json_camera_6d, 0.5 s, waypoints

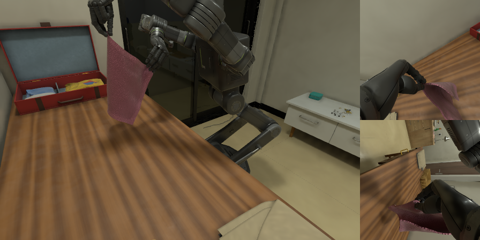R -117 -218 834, -48 88 -1, 67 36 -66, 0, tips 15 37 126, 22 53 126, 4 50 128, -12 47 121, -27 49 109. L -247 -295 655, 2 85 52, 76 -35 55, 0, tips 11 -37 126, 24 -48 125, 7 -54 127, -10 -43 56, -22 -42 51. Base. Camera 471, 0 -86 -51
{"right": {"position": [-0.117, -0.218, 0.834], "rotation": [0.571, 0.322, 0.755, 0.665, 0.358, -0.655], "gripper": 0.000, "thumb": [0.015, 0.037, 0.126], "index": [0.022, 0.053, 0.126], "middle": [0.004, 0.050, 0.128], "ring": [-0.012, 0.047, 0.121], "little": [-0.027, 0.049, 0.109]}, "left": {"position": [-0.247, -0.295, 0.655], "rotation": [-0.652, -0.385, 0.653, 0.758, -0.351, 0.549], "gripper": 0.000, "thumb": [0.011, -0.037, 0.126], "index": [0.024, -0.048, 0.125], "middle": [0.007, -0.054, 0.127], "ring": [-0.010, -0.043, 0.056], "little": [-0.022, -0.042, 0.051]}, "base": [0.000, 0.000, 0.000]}

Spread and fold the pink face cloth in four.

{"right": {"position": [-0.076, -0.246, 0.812], "rotation": [0.659, 0.225, 0.717, 0.622, 0.373, -0.689], "gripper": 0.000, "thumb": [0.016, 0.055, 0.120], "index": [0.021, 0.044, 0.123], "middle": [0.004, 0.043, 0.124], "ring": [-0.012, 0.047, 0.121], "little": [-0.027, 0.049, 0.109]}, "left": {"position": [-0.231, -0.260, 0.648], "rotation": [-0.638, -0.391, 0.664, 0.770, -0.348, 0.535], "gripper": 0.000, "thumb": [0.016, -0.056, 0.120], "index": [0.022, -0.044, 0.123], "middle": [0.006, -0.045, 0.122], "ring": [-0.010, -0.044, 0.056], "little": [-0.022, -0.042, 0.051]}, "base": [0.000, 0.000, 0.000]}
